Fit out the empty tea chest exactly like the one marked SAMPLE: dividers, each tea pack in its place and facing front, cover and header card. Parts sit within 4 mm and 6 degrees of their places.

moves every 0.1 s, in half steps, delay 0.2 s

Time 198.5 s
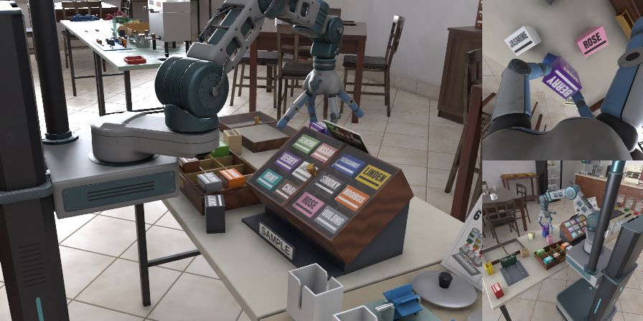C522 R551605591502600500461501592059t500460658i626500636m500539657r374500636e507516540

R372496524498496502500
R374496521
R374498521500498502500e448484495
R372498524500496502500e449488501
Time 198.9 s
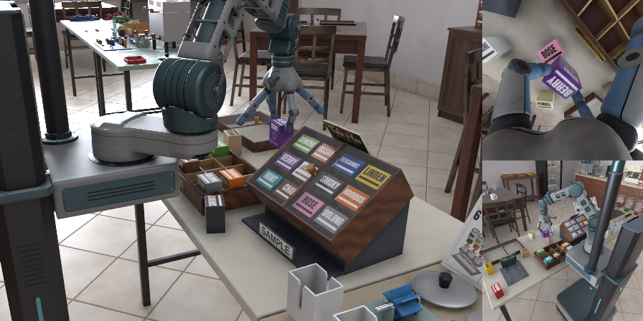C522 R523604595502600500460501592059t500460658i626500636m500539657r374500636e493508538

R374496523e451488501
R374494523
R374496521498496502500
R378498523
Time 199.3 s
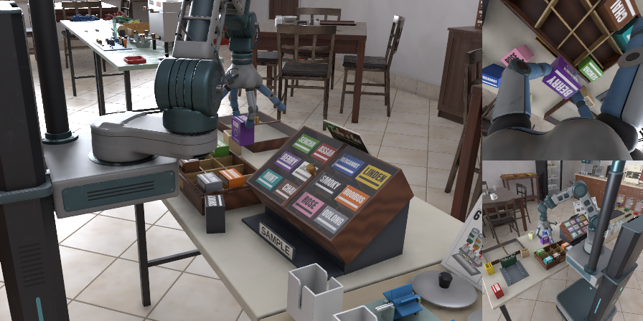C522 R496604599502600500458501591059t500460658i626500636m500539657r374500636e482504537

R390502520
R421514513500498502500
R455522508
R482516503
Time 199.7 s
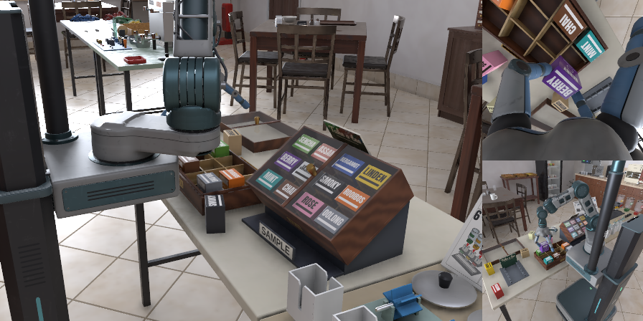C522 R471604603502600500457501590059t500460658i626500636m500539657r374500636e473502540

hold
R500500500
hold
R500502502
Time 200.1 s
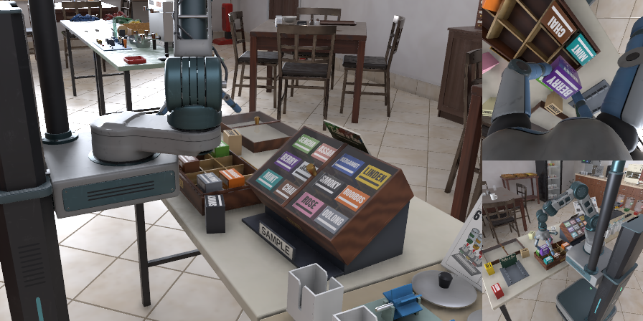C522 R467607603501600500456501590059t500460658i626500636m500539657r374500636e471503542

R500518502
R500538502498498500500
R500556502
R500564502
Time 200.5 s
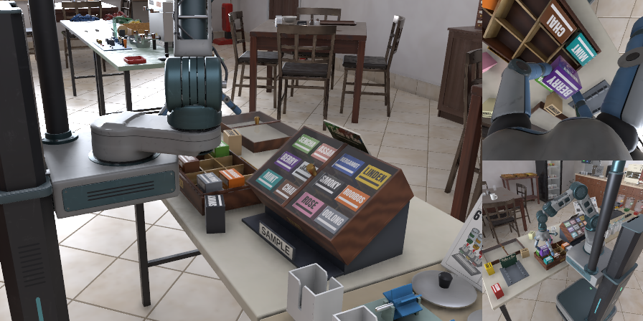C522 R467608603501600500456500590059t500460658i626500636m500539657r374500636e471504543

R500560498e496532523
R500552498
R500538500
R500526500
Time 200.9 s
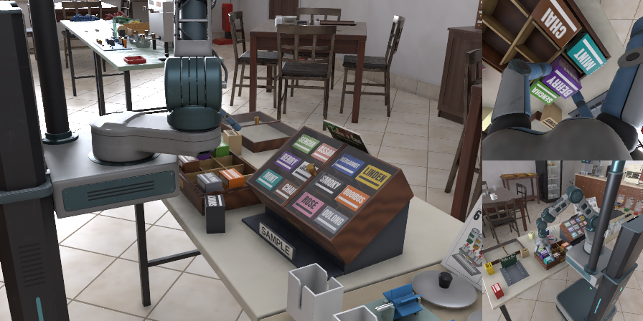C522 R467622604501600499456502590059t500460658i626500636m500539657r374500636e471509549

hold
R500502498
hold
hold
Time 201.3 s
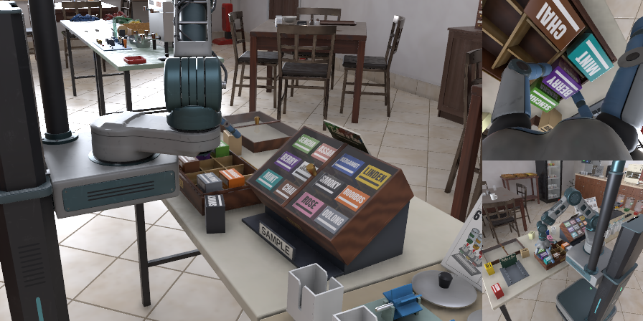C522 R467627604501600499456501590059t500461658i626500636m500539657r374500636e470512552

Rt500492500m500508500
Rt500487500m500507500
Rt500488499m500507499
Rt500496500m500504500
Rt500504500m500501500
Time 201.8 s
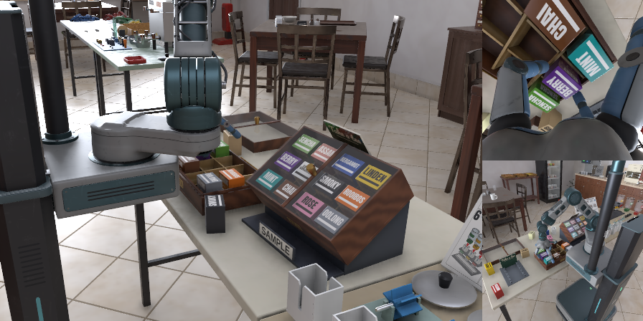C522 R467627603501600499456501590074t500451658i626500636m500544657r374500636e470512552

Rt500506500
Rm500499501
hold
Rm500499500
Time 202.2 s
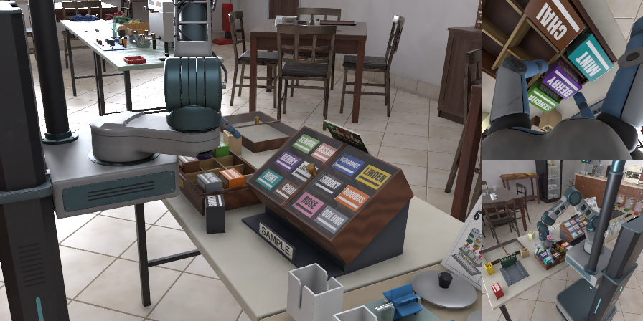C522 R467627603501600499456501590074t500453658i626500636m500546657r374500636e470512552

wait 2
R506478501
R520458500500502500500
R555448502500506500500
R593448505500508500500
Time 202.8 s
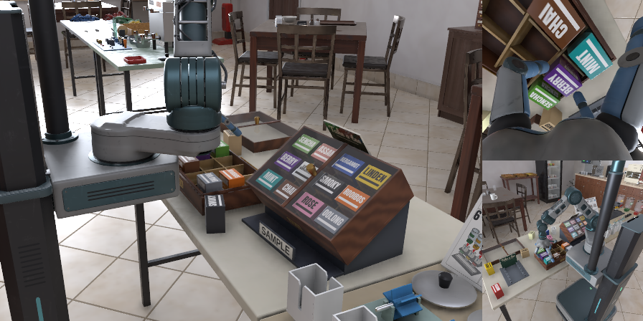C522 R468624604501600499456501590072t500454657i626500636m500545657r374500636e471511551

R615454505500510500500
R624464501500512500500
R629472492500514500500
R629480482500514500500
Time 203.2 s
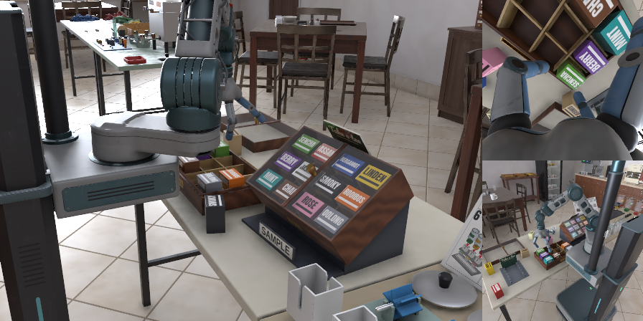C522 R488613605500600499461501592072t500454657i626500636m500545657r374500636e478508546

R626488466500512498500e549516481
R624496455500512498500
R619504441500514500500
R614512436502514500500
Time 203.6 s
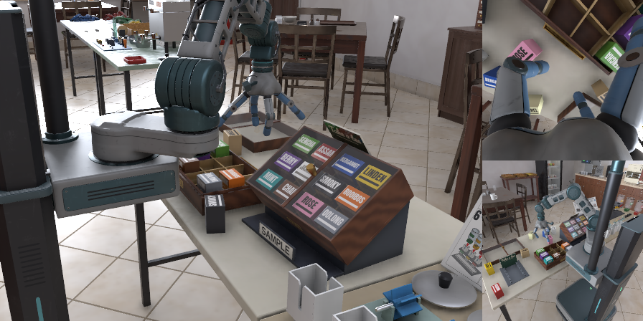C522 R513610602500600499469501595072t500454657i626500636m500545657r374500636e489509543

R611514430502512498500
R608516427500512498500
R608516427500512500500
R608518427500512500500
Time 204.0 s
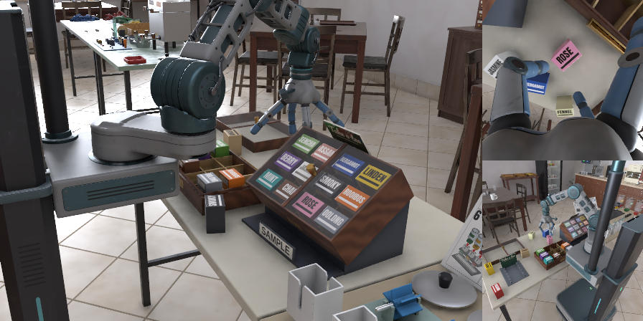C522 R541612587500600500479500598072t500454657i626500636m500545657r374500636e501512537

R605516428500512498500
R595516433500512498500e546538473
R574512450500510498500e535532479
R550508464
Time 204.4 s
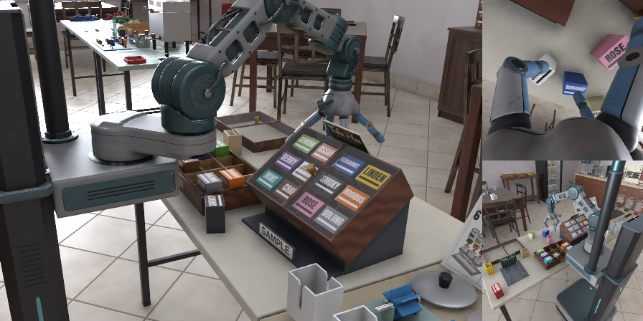C522 R564616572499600500488500599072t500454657i626500636m500545657r374500636e513518532

R524504485500502498500
hold
hold
hold
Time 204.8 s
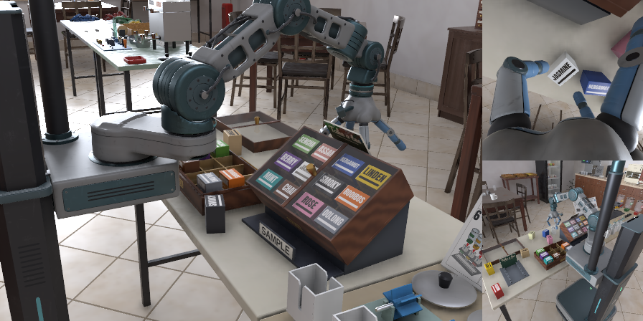C522 R574617566500600500492500600072t500454657i626500636m500545657r374500636e519523529

hold
R500514500502500500500
R498528500
R498540498
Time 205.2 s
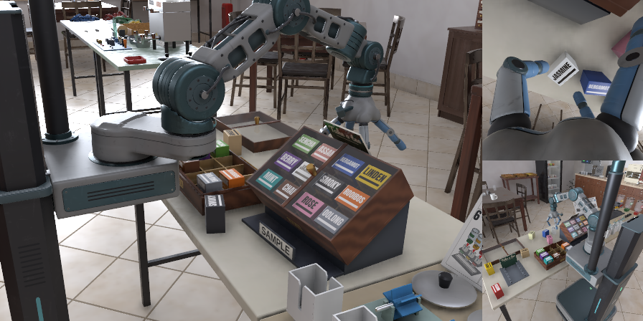C522 R573617566500600499492501600072t500454657i626500636m500545657r374500636e519523529

R500544500500502500500
R500538500
R500530500
R500516500
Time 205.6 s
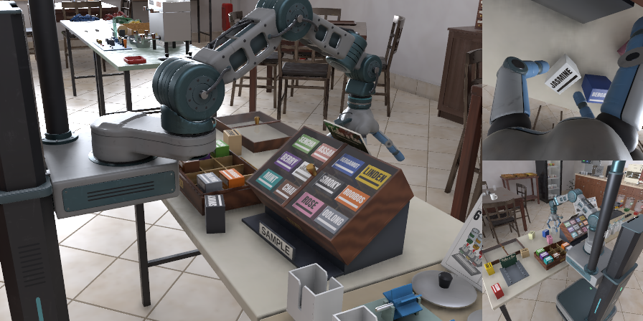C522 R573626566500600500493500600072t500454657i626500636m500545657r374500636e520526530

hold
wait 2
Rt500511501m500495502
hold
Rt500511500m500494501
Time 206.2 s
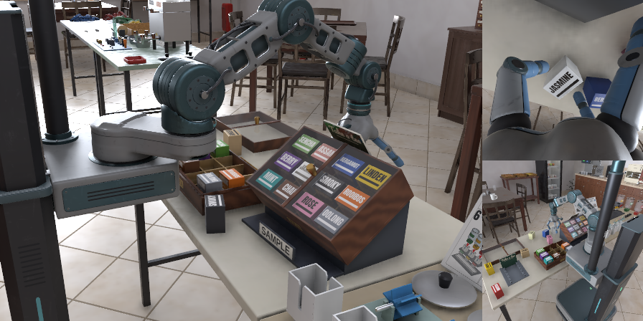C522 R573629566500600500493500600072t500454657i626500636m500545657r374500636e521528531

Rt500509499m500492500
Rm500491499
Rm500491499
Rm500493499
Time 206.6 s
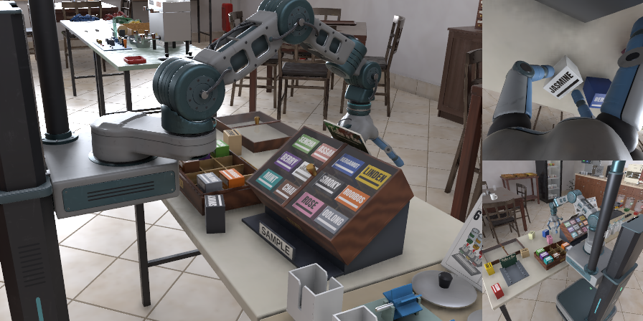C522 R573629566500600500493500600052t500468658i626500636m500539659r374500636e521528531

hold
Rt500502500m500493499
Rm500491498
Rt500503499m500490497
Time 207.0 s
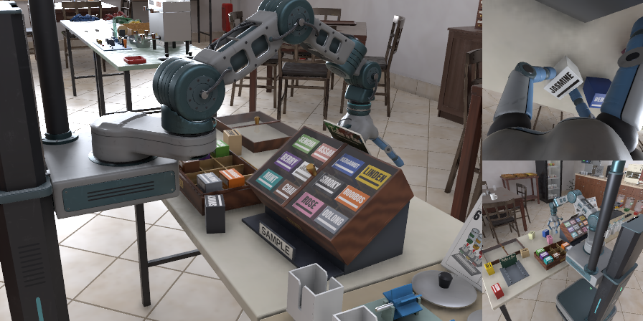C522 R573629566500600500493500600042t500471658i626500636m500531658r374500636e521528531

Rt500505499m500490496
R500498500t500506498
R500480500t500508497
R500454500
